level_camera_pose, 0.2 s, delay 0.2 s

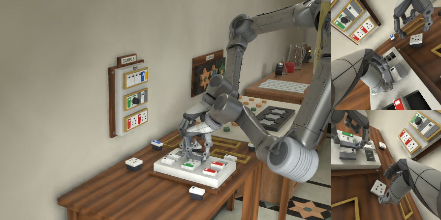R 130 580 1540, 0 100 0, -96 0 -30, 61, tips 12 12 134, 26 89 136, 7 88 136, -11 43 71. L 125 582 1352, -1 100 -2, 87 0 -50, 42, tips 13 -19 134, 26 -77 135, 7 -77 136, -11 -46 60. Camera 647, 1 29 96, 100 -2 0
R533645635500600500404500470061t500500500i500500500m500500500r500500500 L531646588499600498587500450042t500500500i500500500m500500500r500500500

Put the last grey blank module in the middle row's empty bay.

R532652635500600500404500470048t501506500i500492500m500492500r499500499 L531645588499600498587500450050t499504500i500494500m500494500r500500501
